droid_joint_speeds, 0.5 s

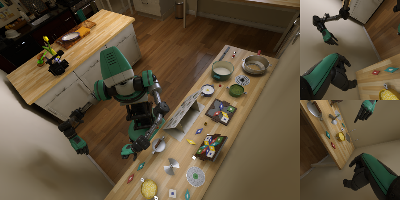R joints 66 56 -19 105 74 -91 -33, 541 -307 316, 37 -26 -89, 57 82 0, 28, tips 15 17 125, 15 77 126, 6 44 74, -10 40 66, -21 39 59. L joints 95 13 -44 52 93 -92 -87, 626 23 324, 42 -22 -88, 46 89 0, 31, tips 15 -15 124, 15 -79 125, 6 -43 74, -10 -40 66, -21 -39 60. Torso joints 236. Base. Camera 857 310 1260, -56 -10 -82, 9 98 -19

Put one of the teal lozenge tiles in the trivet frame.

[0.00, 0.00, 0.00, 0.00, 0.00, 0.00, 0.00, 0.71, 0.000, 0.000, 0.000, 0.000, 0.000, 0.000, 0.000, 0.000, 0.000, 0.000, 0.000, 0.000, 0.000, 0.000, 0.000, -0.38, 0.11, -0.02, 0.30, -0.08, 0.19, -0.05, 0.68, 0.000, 0.000, 0.000, 0.000, 0.000, 0.000, 0.000, 0.000, 0.000, 0.000, 0.000, 0.000, 0.000, 0.000, 0.000, 0.000, 0.000, 0.000, 0.000]
